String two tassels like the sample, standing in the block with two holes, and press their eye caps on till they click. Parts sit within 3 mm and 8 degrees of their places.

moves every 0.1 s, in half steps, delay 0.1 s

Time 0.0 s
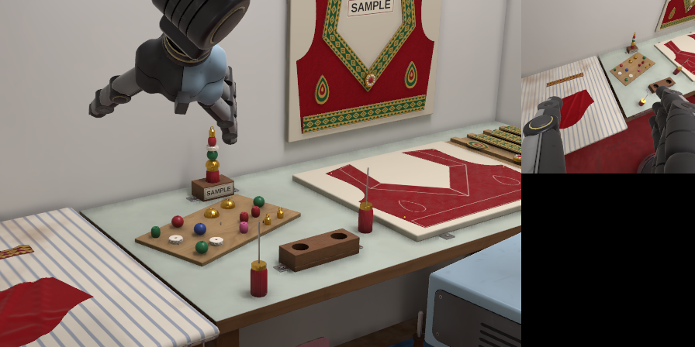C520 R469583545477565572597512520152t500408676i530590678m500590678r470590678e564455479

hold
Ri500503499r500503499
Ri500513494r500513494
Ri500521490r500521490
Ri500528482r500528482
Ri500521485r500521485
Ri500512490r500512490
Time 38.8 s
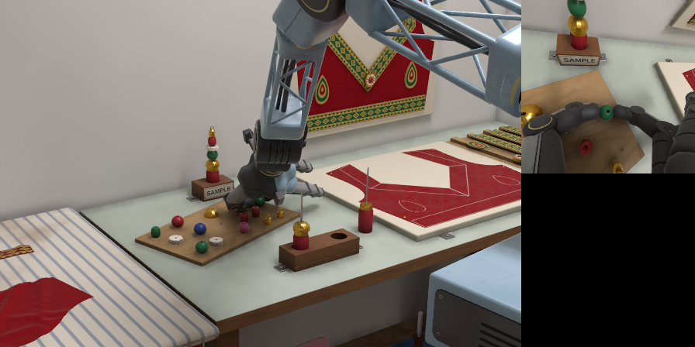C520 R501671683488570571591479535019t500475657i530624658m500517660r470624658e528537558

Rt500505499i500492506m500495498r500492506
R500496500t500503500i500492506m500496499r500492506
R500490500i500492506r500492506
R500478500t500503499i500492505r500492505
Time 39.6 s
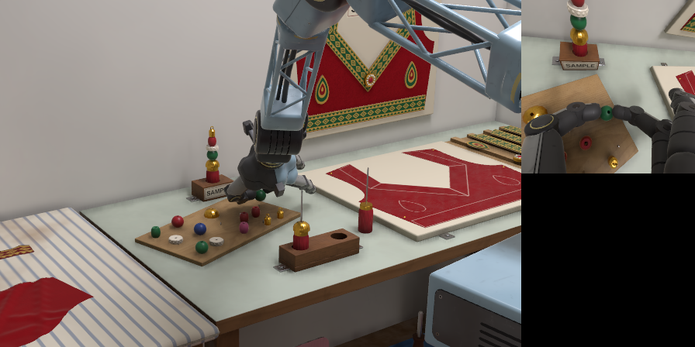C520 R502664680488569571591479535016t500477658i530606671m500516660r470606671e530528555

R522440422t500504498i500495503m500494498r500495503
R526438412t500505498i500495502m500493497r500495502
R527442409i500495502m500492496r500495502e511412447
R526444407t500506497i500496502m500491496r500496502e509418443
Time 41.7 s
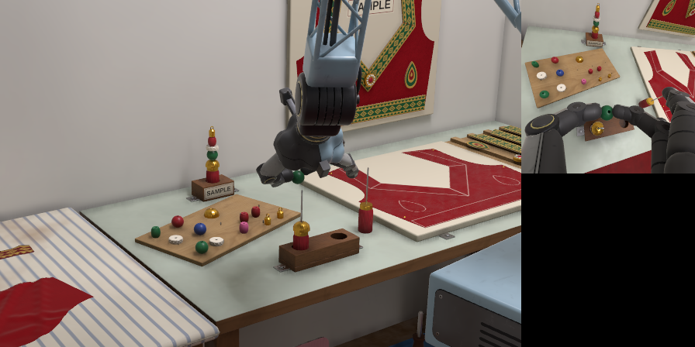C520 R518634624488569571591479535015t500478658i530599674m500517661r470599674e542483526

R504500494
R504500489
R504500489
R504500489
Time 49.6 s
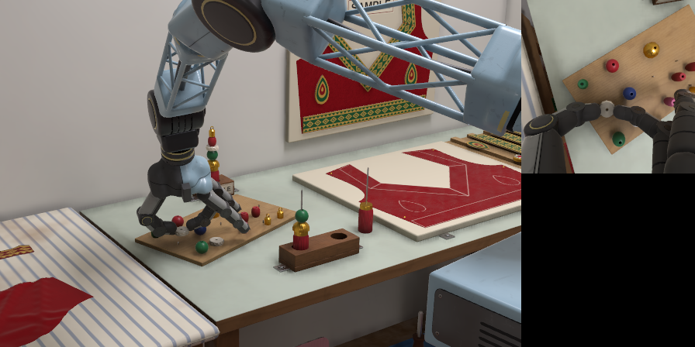C520 R466665635499595532595491529018t500477658i530613667m500518660r470613667e498539522

R585432484500492500500i500498501r500498501
R588436482497490499500i500499500m500496498e544406496
R589438484497490499500i500499500m500495498r500499500e549410498
R589440484499492498500t500504498i500495503m500494497r500495503e555412501
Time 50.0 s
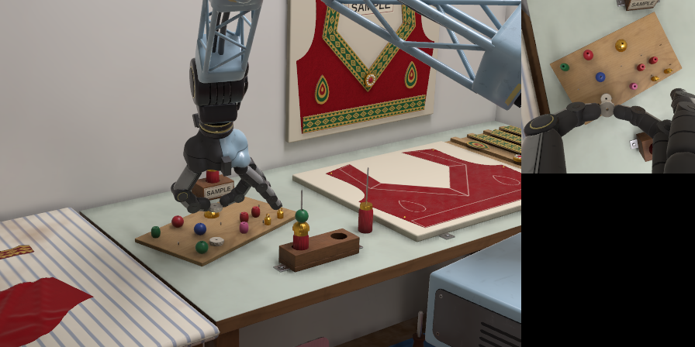C520 R483652632497595532593491535018t500477658i530609669m500518660r470609669e507518520

R591442483500492500500i500492505m500493497r500493504e563412503
R595448481499492498500t500505498i500492505r500492505
R592454480497492499500i500493504m500492497r500493504
R588462482497494499500m500492496r500494503
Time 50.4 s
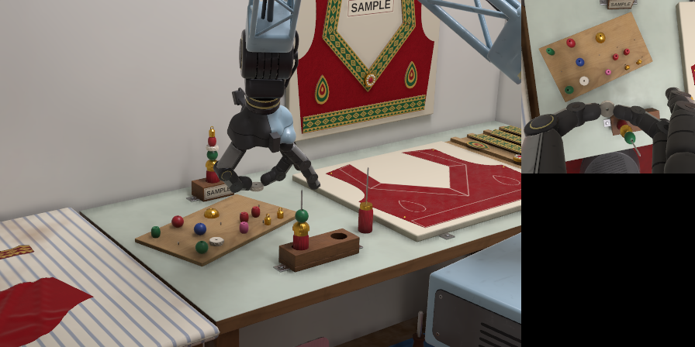C520 R505639627494595532590491542018t500477658i530602674m500518660r470602673e523495521

R571476488
R548490489499498498500i500498501m500493497
R526498495t500504498r500497501
R513498499t500503499i500500499m500496498r500500499
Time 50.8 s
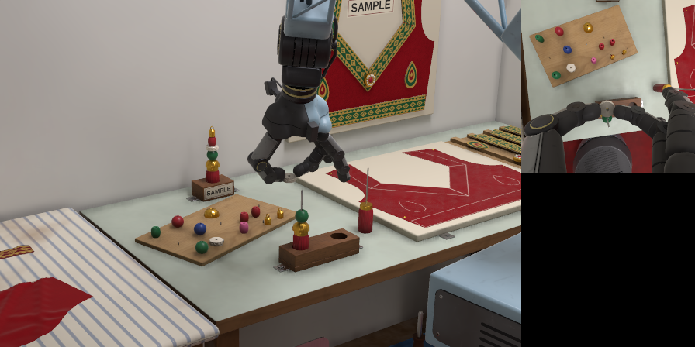C520 R516636625494595532590491544018t500477658i530599675m500518660r470597675e531488522

Ri500503498r500505497
R502500499i500506497r500508496
Ri500507497r500508496
hold
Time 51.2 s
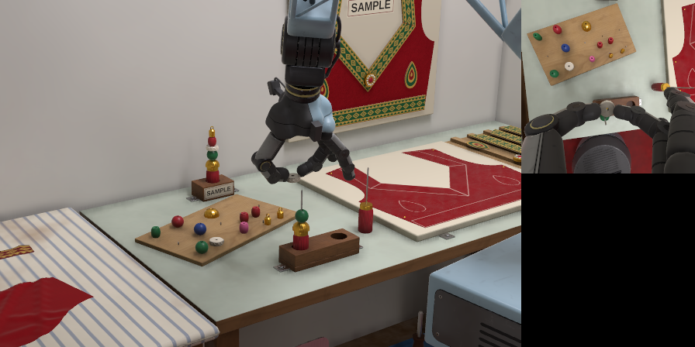C520 R517636625494595532590491544018t500477658i530604672m500518660r470603672e531488522

Ri500503498r500504498
Ri500503498
hold
Ri500501499
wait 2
R501500497
R504500494
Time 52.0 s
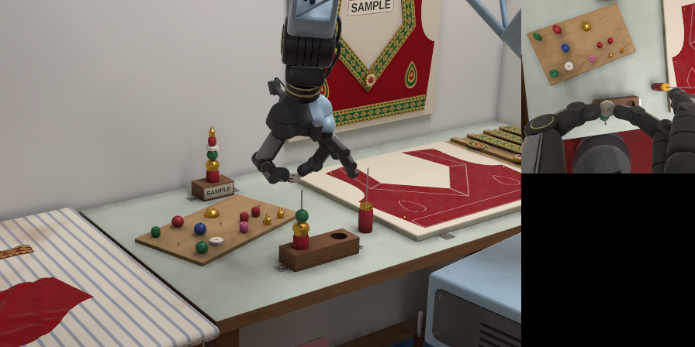C520 R517636625494595532590491543018t500477658i530607670m500518660r470607670e531488522

R504500489
R504498489
R504498489
R505500491
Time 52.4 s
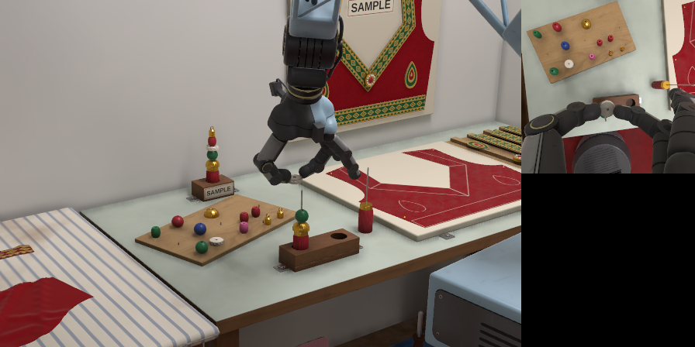C520 R517636623494595532590491543018t500477658i530607670m500518660r470607670e532487521

R506500489
R506500489
R506500489
R505502491
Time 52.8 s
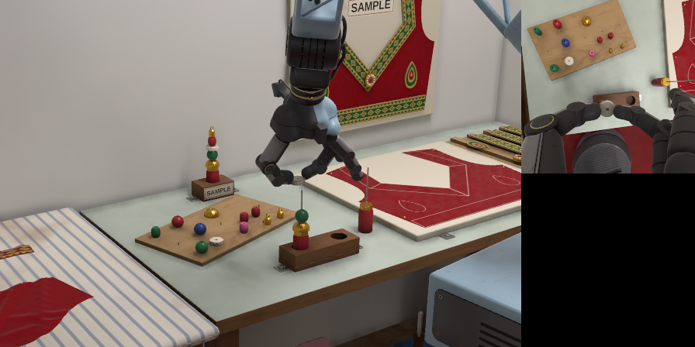C520 R519635621494595532590491543018t500477658i530607670m500518660r470607670e533485520

R505502491
R506502489
R506502489
R504504489
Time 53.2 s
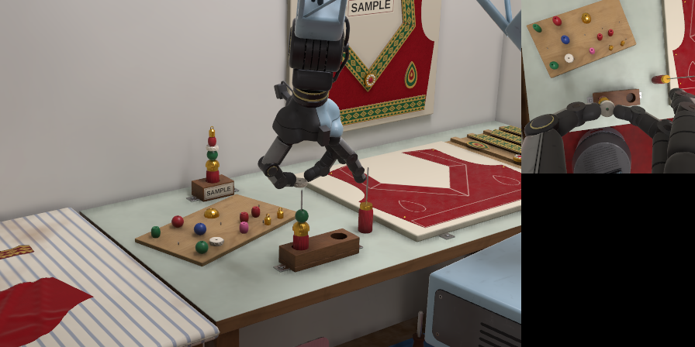C520 R520636618494595532590491543018t500477658i530607670m500518660r470607670e534484520

R502506495
R501506497
R502508499
R502508499
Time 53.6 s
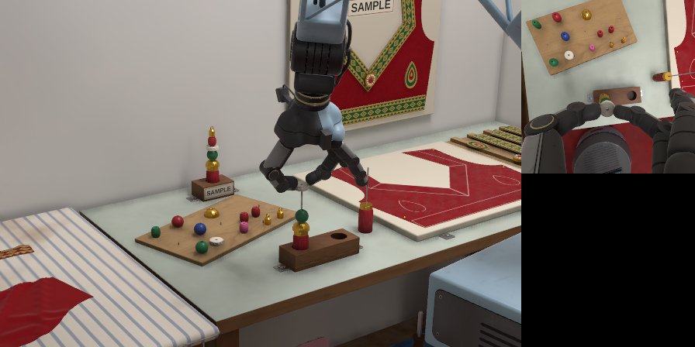C520 R520637617494595532590491544018t500477658i530607670m500518660r470607670e534484520

R502508499
R500508500
R500506500
R500504500
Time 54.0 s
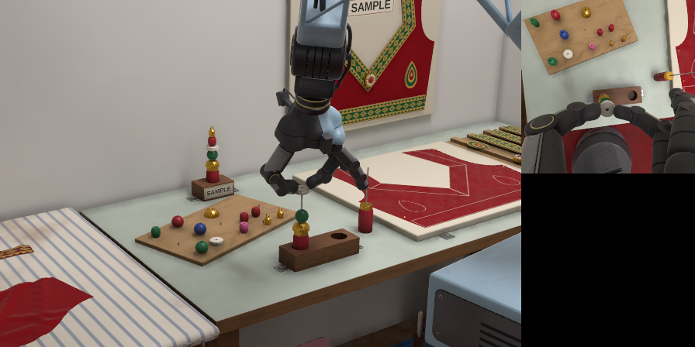C520 R520639617494595532590491544018t500477658i530607670m500518660r470607670e534485521

hold
hold
hold
R500516500
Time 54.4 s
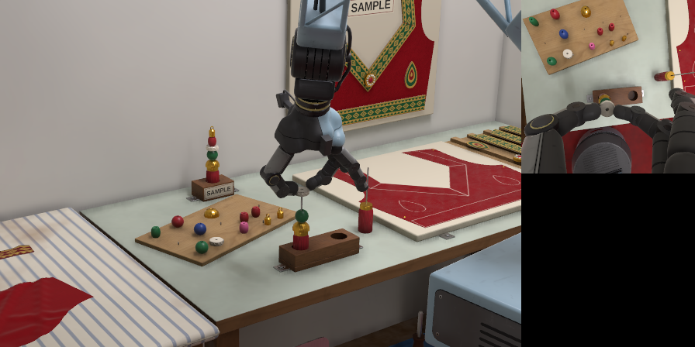C520 R520639617494595532590491544018t500477658i530607670m500518660r470607670e534485521

R500532500t500502499m500497499
R500538500t500501500m500499500
R500532500t500499500m500501500
R500520500
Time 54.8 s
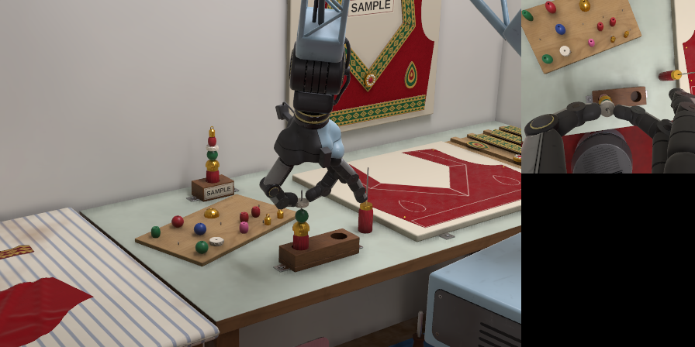C520 R520646617494595532590491543018t500477658i530607670m500518661r470607670e534489526

R500510500t500498500m500502500
Rt500496500i500506496m500505500r500506496
Rt500495500m500506500
Rt500497500i500507495r500507495
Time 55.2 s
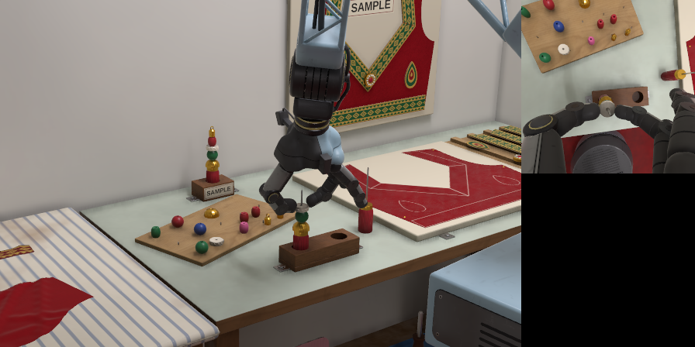C520 R520647617494595532590491544023t500475658i530610668m500521661r470609669e534489527

Rt500499500i500509494m500502500r500509494
R499500503t500502500i500509493m500499500r500510493
R488502521i500508493r500508493
R475506542501500502500i500504496r500505496
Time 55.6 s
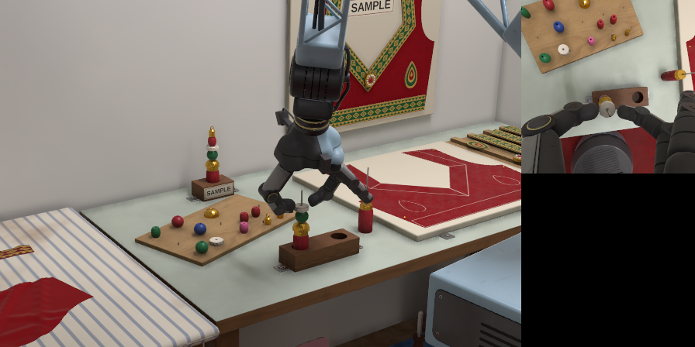C520 R520648618494595532590491543027t500473658i530620661m500524661r470620661e534489527

R458514563505498502500r500504497
R451522577512498503500i500508493
R447528583523496507500
R447532583533496509500i500505496r500501499
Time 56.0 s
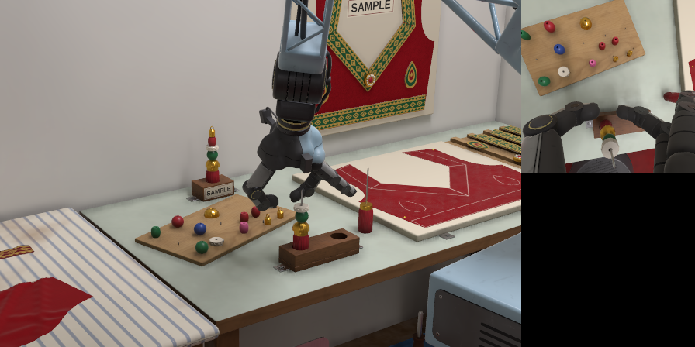C520 R509652634491592539589490544025t500474658i530623659m500523660r470623658e529500534

R449534582537496510500i500502498
R448536578537496510500
R450536575535496509500
R455534571530496508500
